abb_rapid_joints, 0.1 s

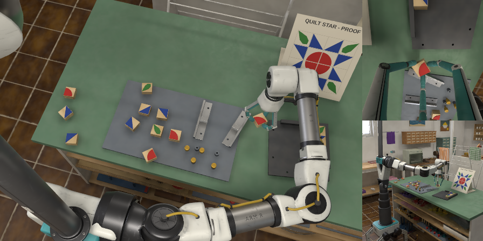R joints 69 66 -59 85 -101 98 37, 542 -422 83, 0 0 -100, -93 37 0, 38, tips 0 -26 199, 17 11 198, -25 16 199. Torso joints 326. Base. Camera -72 -283 1333, 39 10 -91, 25 -97 0
MoveAbsJ [68.8,66.3,-58.7,84.9,-100.6,97.5,37.1], vmax, fine, tool0;
g_MoveTo 37.7;
Set_thumb [0.0,-26.1,199.5];
Set_index [17.2,10.8,198.3];
Set_middle [-24.8,15.7,199.4];
Set_torso [326.3];
Set_base [0.0,0.0,0.0];

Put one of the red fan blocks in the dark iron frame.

MoveAbsJ [67.5,70.9,-57.5,79.5,-100.1,95.8,38.6], vmax, fine, tool0;
g_MoveTo 22.6;
Set_thumb [0.0,-20.8,198.4];
Set_index [16.8,9.4,198.3];
Set_middle [-18.9,8.8,197.4];
